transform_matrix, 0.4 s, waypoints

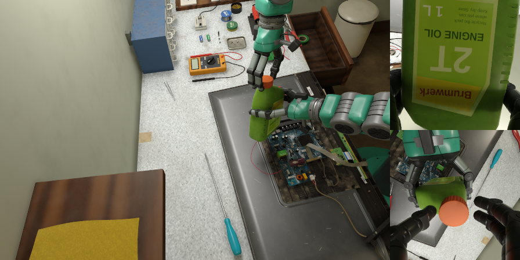R 725 -16 321, 9 31 -95, 75 61 27, 53, tips 0 -35 145, 12 35 147, -12 35 147. L 719 -11 222, 69 -60 -40, 72 64 26, 104, tips 0 59 146, 12 -62 147, -12 -61 147. Camera 904 526 939, 4 -56 -83, -99 10 -12
right matrix: -0.659 0.747 0.092 0.725 0.732 0.607 0.310 -0.016 0.175 0.272 -0.946 0.321; gripper: 0.053; thumb: 0.000 -0.035 0.145; index: 0.012 0.035 0.147; middle: -0.012 0.035 0.147
left matrix: -0.102 0.719 0.687 0.719 0.470 0.644 -0.604 -0.011 -0.877 0.262 -0.404 0.222; gripper: 0.104; thumb: 0.000 0.059 0.146; index: 0.012 -0.062 0.147; middle: -0.012 -0.061 0.147

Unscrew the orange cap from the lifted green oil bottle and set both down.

right matrix: 0.017 0.996 0.091 0.725 0.949 -0.045 0.311 -0.015 0.314 0.081 -0.946 0.321; index: 0.012 0.035 0.146
left matrix: -0.092 0.721 0.687 0.719 0.469 0.640 -0.609 -0.011 -0.879 0.266 -0.396 0.222; gripper: 0.089; thumb: 0.000 0.022 0.145; index: 0.012 -0.030 0.148; middle: -0.012 -0.034 0.149
